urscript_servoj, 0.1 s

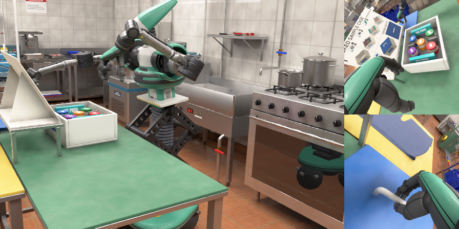R joints 90 35 -95 52 76 -45 26, 723 -280 62, -1 0 -100, 100 -1 -1, 8, tips 15 31 124, 24 54 125, 7 54 126, -10 41 57, -22 41 52. L joints 94 76 -56 82 114 -96 -46, 472 408 326, -1 1 -100, -50 87 1, 71, tips 15 -4 125, 23 -90 126, 6 -89 126, -10 -40 66, -21 -39 59. Torso joints 236. Base. Camera 1091 1772 548, -54 -81 -24, -83 55 3
servoj([1.5759, 0.6038, -1.6517, 0.9060, 1.3190, -0.7879, 0.4484]) # right
rq_move(234) # right
set_thumb([0.015, 0.031, 0.124]) # right
set_index([0.024, 0.054, 0.125]) # right
set_middle([0.007, 0.054, 0.126]) # right
set_ring([-0.010, 0.041, 0.057]) # right
set_little([-0.022, 0.041, 0.052]) # right
servoj([1.6328, 1.3227, -0.9801, 1.4319, 1.9893, -1.6737, -0.8083]) # left
rq_move(67) # left
set_thumb([0.015, -0.004, 0.125]) # left
set_index([0.023, -0.090, 0.126]) # left
set_middle([0.006, -0.089, 0.126]) # left
set_ring([-0.010, -0.040, 0.066]) # left
set_little([-0.021, -0.039, 0.059]) # left
set_torso([0.236])
set_base([0.000, 0.000, 0.0000])

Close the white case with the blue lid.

servoj([1.5824, 0.6099, -1.6493, 0.9159, 1.3187, -0.7956, 0.4501]) # right
rq_move(255) # right
set_thumb([0.017, 0.052, 0.117]) # right
set_index([0.022, 0.045, 0.122]) # right
set_middle([0.005, 0.043, 0.121]) # right
set_ring([-0.010, 0.042, 0.056]) # right
set_little([-0.022, 0.042, 0.051]) # right
servoj([1.6323, 1.3244, -0.9800, 1.4333, 1.9903, -1.6732, -0.8086]) # left
set_thumb([0.015, -0.003, 0.125]) # left
set_little([-0.022, -0.040, 0.059]) # left
set_base([0.000, 0.000, 0.0002])
